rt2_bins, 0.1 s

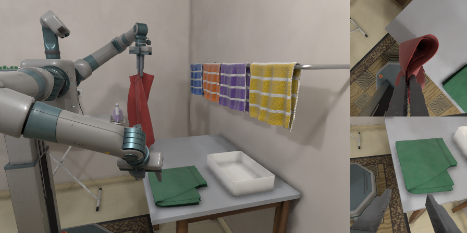R 429 -484 1000, 24 63 -74, 94 -35 0, 69. L 481 184 1328, -5 4 -100, 82 -57 -6, 5. Base. Camera 344 -1172 1392, 25 94 -24, 97 -26 0

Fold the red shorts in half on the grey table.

0 128 128 128 128 128 128 118 123 133 127 129 130 139 255 128 128 128
